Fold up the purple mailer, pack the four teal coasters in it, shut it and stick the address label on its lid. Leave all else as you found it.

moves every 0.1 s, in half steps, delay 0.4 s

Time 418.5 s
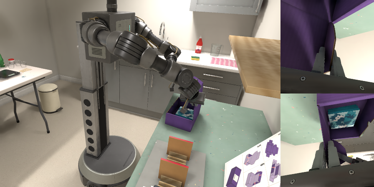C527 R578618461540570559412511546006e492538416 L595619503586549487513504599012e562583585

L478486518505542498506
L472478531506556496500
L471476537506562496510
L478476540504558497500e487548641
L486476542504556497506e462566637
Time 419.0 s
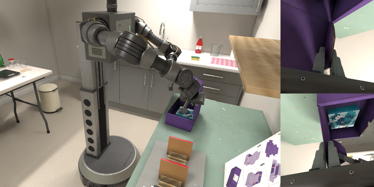C527 R578618461539570560412511546006e492537416 L593617504585548480522503598012e563583588

L499478544504558495500e471532622
L510482547506560496500e499478611
L523490545513564500506e526430588
L546504538530570506500e549392546
L565516532540578509510e555384501
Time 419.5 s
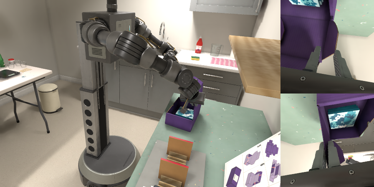C527 R578618461540570559412511546006e492538416 L587610515561548437573496568030e562591627

L571524515533582505500
L562528492518580500504e539428425
L545526471508572497500e534436390
L530518466505558498500e524438378
L513506478503532499500
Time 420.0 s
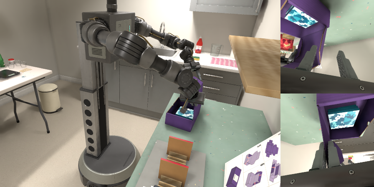C527 R578618461540570559412511546006e492538416 L599612524511566426599490505046e572568635

hold
hold
hold
hold
L501502498
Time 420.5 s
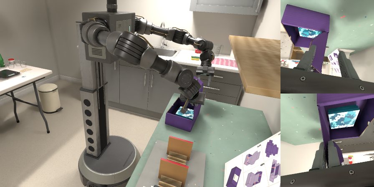C527 R578618461539570560412511546006e492538416 L606616518481569430592489464050e578556614

L504502497
hold
hold
hold
L493506479501512498500
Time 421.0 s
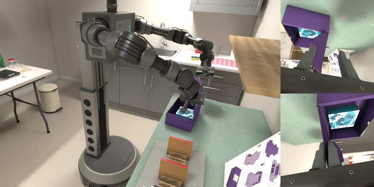C527 R578618461540570559412511546006e492538416 L607616519481569430593489464050e578556613

L485510462502524496500
L480506459502518496500
L476502468
L471502477
L470502479
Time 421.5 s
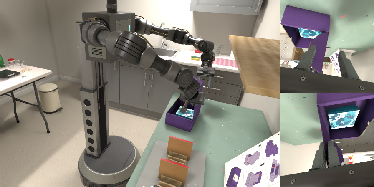C527 R578618461540570559412511546006e492538416 L605617515476570432589488456050e578555605

L473502473
L476500468499500502497
L481500466
L485500468500500500486
L493500470
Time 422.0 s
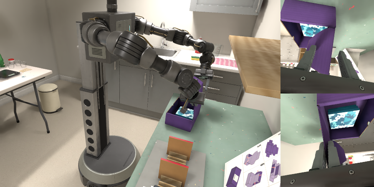C527 R578618461540570559412511546006e492538416 L598618507475570433588488454050e577556602

L498498472500500500483
L503498479
L504500487500500500490
L508502493500500500480
L507504495
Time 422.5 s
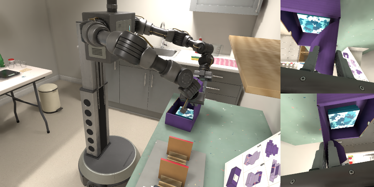C527 R578618461539570559412511546007e492538416 L595618500475570434588488454030e576557597

hold
hold
R502502501500502500509
hold
hold
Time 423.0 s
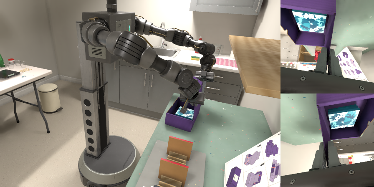C527 R578618461539570559412511545007e492538416 L597618498474570434587488453005e575555591

hold
R500500500498500499500 L501506498499498497500
R491502505493502488500 L495508502495498488500
R483504512487504476500 L486510506488498479500
R475508514483502467500 L479514512482498469500
R474510516481500462500 L476516513478498463500
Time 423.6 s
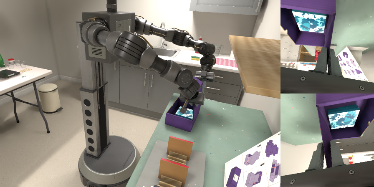C527 R577618461540570559412511546016e492538416 L597618498474570434587488453005e575555591

R474516516480500459500e455526478 L476520513477498460500
R475518514478500458500e462532481 L479522512477498460500
R476520513478500458500e462548486 L479524512477498460500e483554563
R479522512479500461500e457568488 L480524513478498463500
R484520510481500466500e464566496 L486522511482498469500
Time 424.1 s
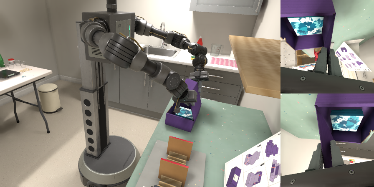C527 R572620464559565549420541543016e481542409 L592619500492564424580459457005e575567613

R485518504486500473520e473554500 L489518508486498475500
R477512475493500483500e464522491 L496512505492498485500
R465504449498500495536
R457486439499502502500
R457470448501502507514
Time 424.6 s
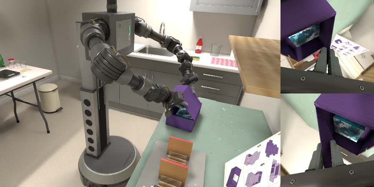C527 R567625467578550538438571533016e473553407 L586624503511550414562429467005e570578624

R469444472501506521500
R486422497501512534500
R497410512501514543500e526392502 Le498504499
R501408516501516547500
R509422531500514540500
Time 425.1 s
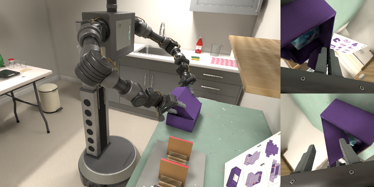C527 R556621455580549535440574532054e458548402 L586625503515546412557423469005e569580626

R517442551499510529500
R528468574498506517500
R536486594498502508500e604460556
R540500600e605472563
R542504605 L502502501
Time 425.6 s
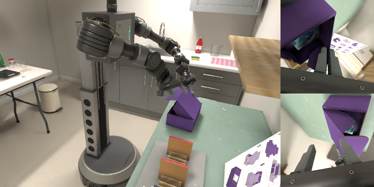C527 R556601459564572528424551540054e466527404 L586625503515546412557423469005e569581626

R538514603
R532518594
R518514558
R507504521
R500500500
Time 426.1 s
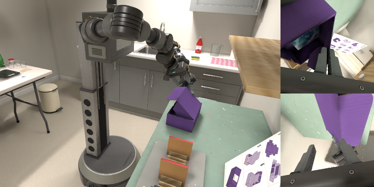C527 R566597486558577526421546542054e497517422 L585625503515546412557423469005e569581626

hold
hold
hold
R503502499
hold
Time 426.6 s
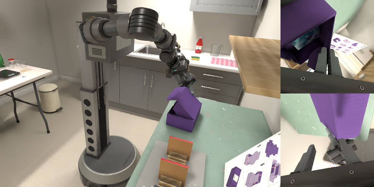C527 R569599496558577526422546542054e503518428 L585625503515546412557423470005e569581626

R503500499
hold
hold
hold
R493524501e503512499
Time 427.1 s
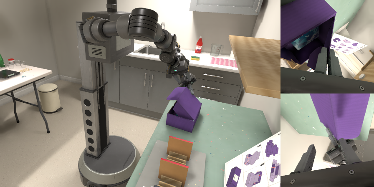C527 R569600496558577526421546542054e503519427 L585625503515546412557423470005e569581626

R483546503500498500500e503530495
R485554504e504538495
R490552502e503542495
R496550503e505544498
R503548499
R512540495
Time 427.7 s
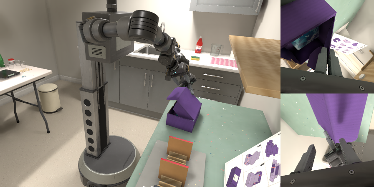C527 R567606496558577526421546541054e504524427 L585625503515546412557423470005e569581626

R519530489
R521526488
R521526488
R515520492
R509510495 L499502502497500501500
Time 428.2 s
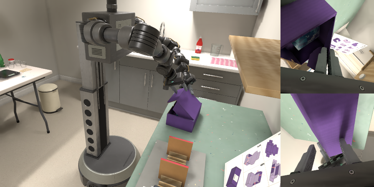C527 R568618496558577526421546541054e505534427 L585626503515546412556423469005e568581626

R503514499 L496508503493500492500
R500524500 L491514505489502481500
R499526502 L491516505488502479500
R499524502e505510503 L491516505489500481500
R499520502e504510502 L491516505489500481500
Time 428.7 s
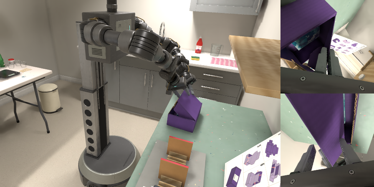C527 R571622494558577527421545541055e505537427 L586626503516545412556423470005e568581626

R496516503498500499515 L492518503489500481500
R493512505 L494516504492500485500
R488510507501500498523 L495514502495502488500
R485512508 L497510501495502491500
R486512506500500500500 L497508501
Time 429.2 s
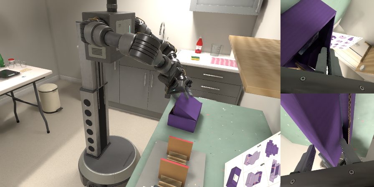C527 R570629495558577527421545541055e506542427 L584630504524531408538410479005e562591629

R490512506 L500504500498500499500
R494512504 L500504500500500500517
R496508503
hold
hold
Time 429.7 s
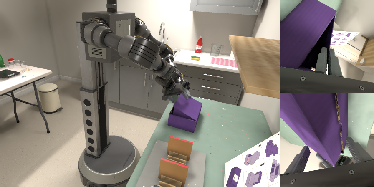C527 R566632497558577527421545541082e505545427 L583632505526525407530406483005e559594629

hold
L498498499
L497496501
L493490519
L491484540
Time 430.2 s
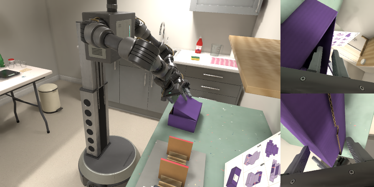C527 R566634497558577526421546541083e505546427 L583633505526525407530406483022e559594629

L504482555497498501500
L518484562495498502504
R499508502 L525488563495498502500
R496516503 L525486557500496504500e501474547
R495522502 L528484529514490518495e523454522
